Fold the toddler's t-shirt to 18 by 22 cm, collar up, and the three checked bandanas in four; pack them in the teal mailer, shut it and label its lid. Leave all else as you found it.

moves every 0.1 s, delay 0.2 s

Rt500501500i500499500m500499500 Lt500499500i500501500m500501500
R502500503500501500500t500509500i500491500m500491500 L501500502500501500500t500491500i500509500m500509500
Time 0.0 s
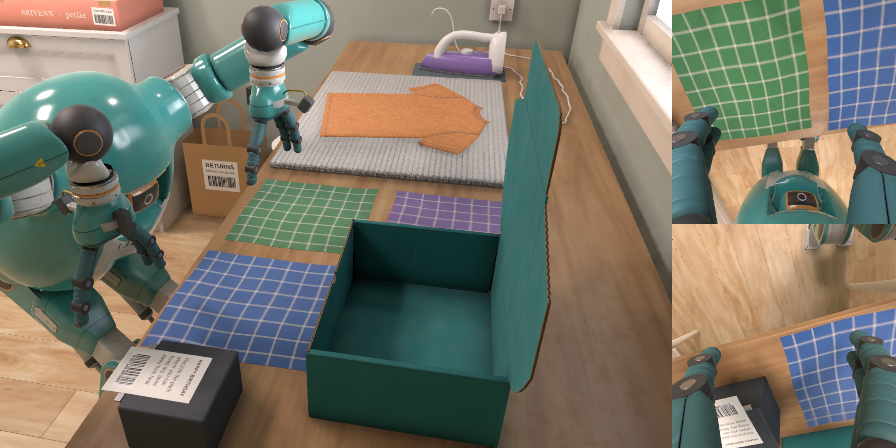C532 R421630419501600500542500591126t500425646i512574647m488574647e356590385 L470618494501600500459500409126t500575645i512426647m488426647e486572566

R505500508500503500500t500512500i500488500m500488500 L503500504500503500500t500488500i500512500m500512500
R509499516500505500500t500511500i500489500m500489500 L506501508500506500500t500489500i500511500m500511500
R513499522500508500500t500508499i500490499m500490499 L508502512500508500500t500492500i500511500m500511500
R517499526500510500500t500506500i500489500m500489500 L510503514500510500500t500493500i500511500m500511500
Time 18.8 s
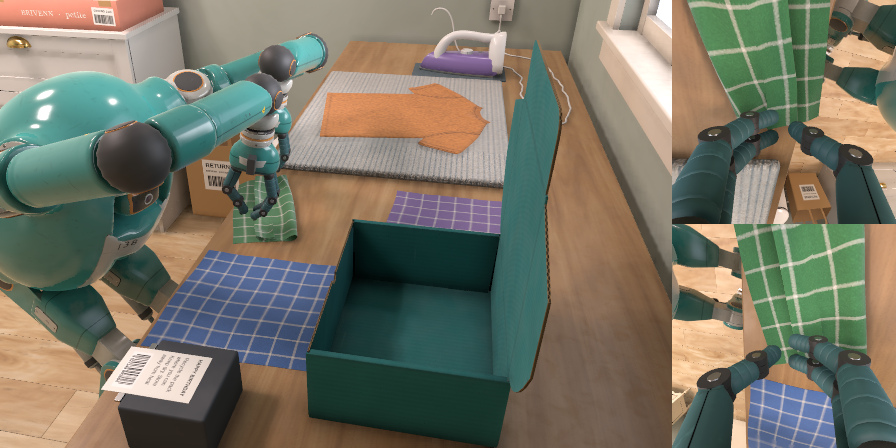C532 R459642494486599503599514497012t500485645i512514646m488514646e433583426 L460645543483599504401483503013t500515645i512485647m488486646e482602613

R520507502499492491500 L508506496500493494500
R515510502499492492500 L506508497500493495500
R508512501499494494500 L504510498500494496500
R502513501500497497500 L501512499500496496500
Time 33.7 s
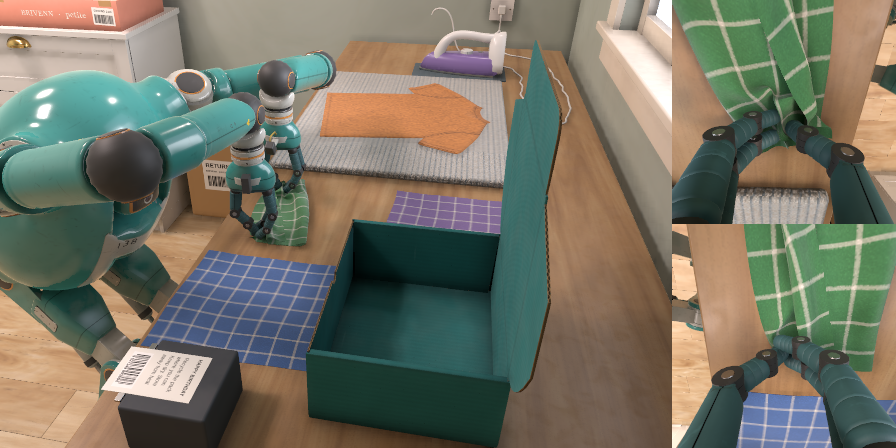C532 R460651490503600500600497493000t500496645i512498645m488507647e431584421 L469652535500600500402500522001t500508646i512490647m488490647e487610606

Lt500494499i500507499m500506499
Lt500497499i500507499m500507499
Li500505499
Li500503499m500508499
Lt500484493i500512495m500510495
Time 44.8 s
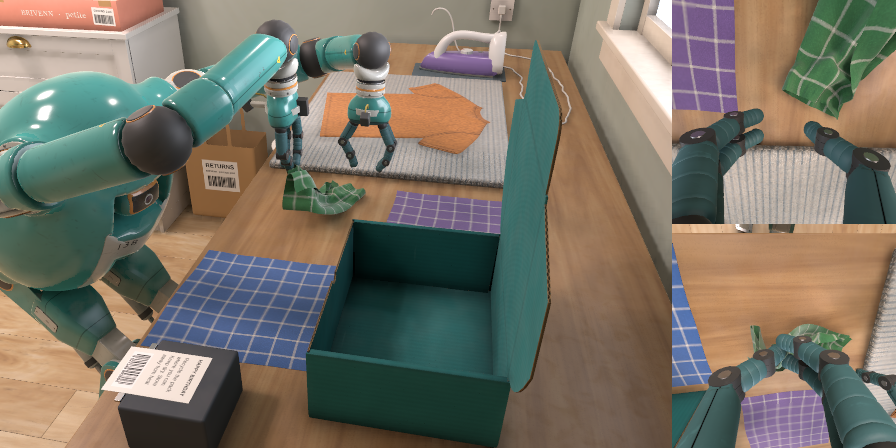C532 R476620506505599513512487598000t500493646i512500647m488504646e437582435 L515638538498600492402500522040t500529645i512472647m488471647e485602609

R503483495504484497500 L499486515497500501500
R502482496504484497500 L498487514497500501500
R502482495504484496500 L498489513497500501500
R501482495503484496500 L498491513497501501500
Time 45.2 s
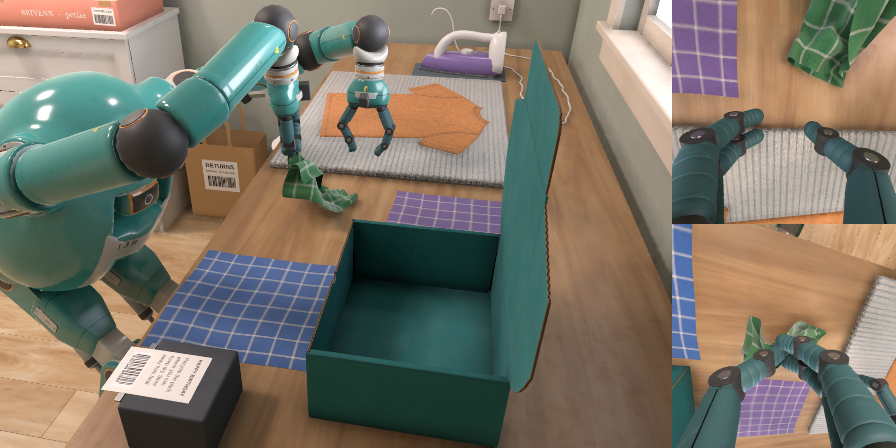C532 R478613504506598520488481597000t500494646i512500646m488504646e436582433 L515632545497599487402500522040t500529645i512472647m488471647e481599614

R501481495503485495500 L498491512496500501500
R501480496503486493500e495495494 L497492512495500501500
R500480495503486492500e493493492 L496492512494500501500
R500480495503486491500 L495492512494500501500
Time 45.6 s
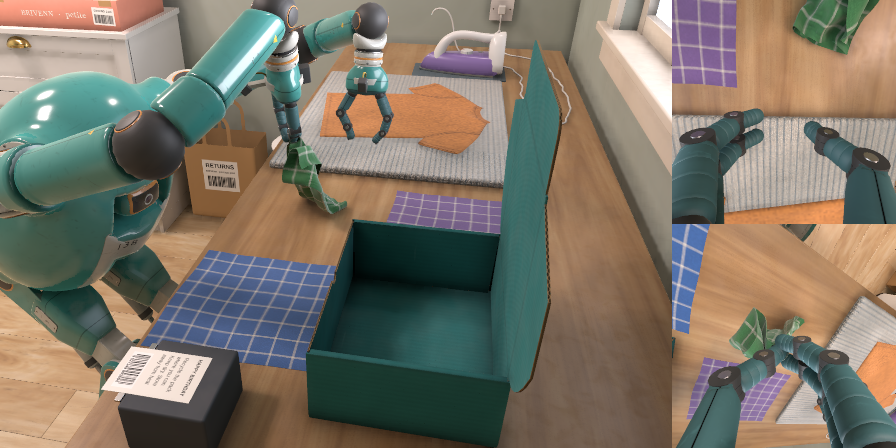C532 R478605502507596526464478591000t500494646i512499646m488504646e435581431 L514628550496598481402500522040t500529645i512472647m488471647e476597620

R500480494503486491500 L494493512495500501500
R500479494503486491500 L494493512495500501500
R500479494503486491500 L494493513494500502500
R500479494503486492500 L493494513494500502500
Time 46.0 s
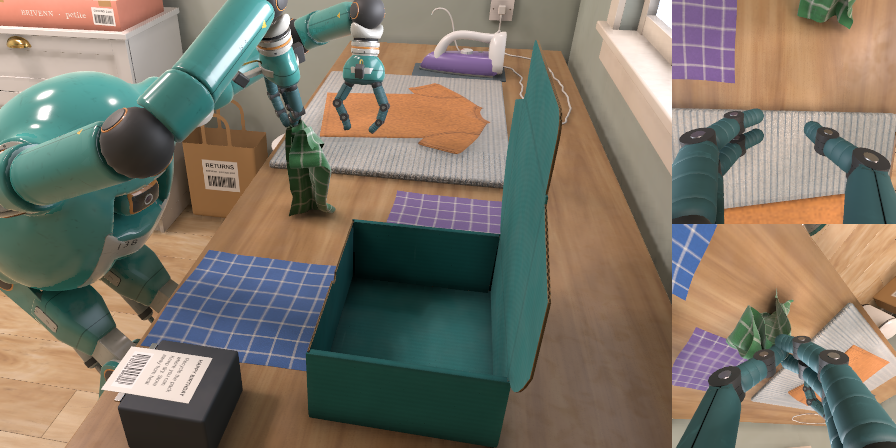C532 R478596500513593533443480580000t500494645i512499646m488504646e433580428 L512625555494596473402500522040t500529645i512472647m488471647e469594626

R500480494503486492500 L493495512495500501500
R500479494503486491500 L492496511495500501500
R499478495503486491500 L492497511494500502500
R499478495503486491500 L492498511494500502500
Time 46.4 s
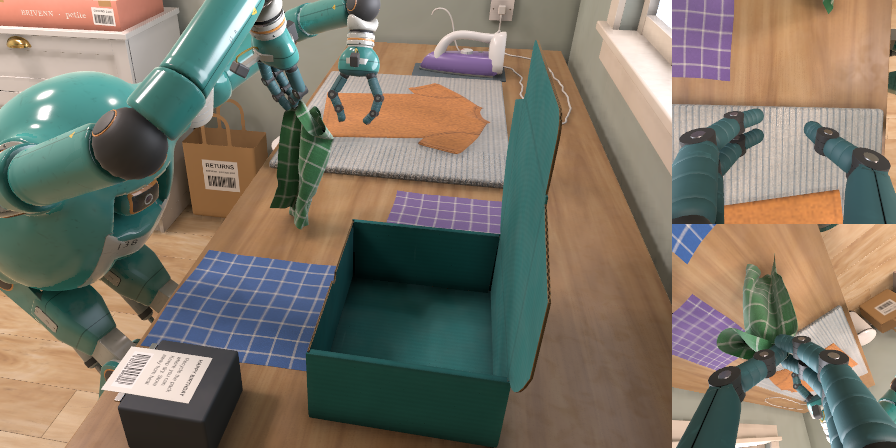C532 R478586498517590540425485565000t500494645i512499646m488504646e431579426 L509622560492593465402500522040t500529645i512472647m488471647e461591631

R499478495503487490500 L492499509492500501500
R499477495503488489500 L492500509491500502500
R499476496503489488500e494494495 L492500509490500502500
R499476497503490487500 L492501508489500502500e480496508
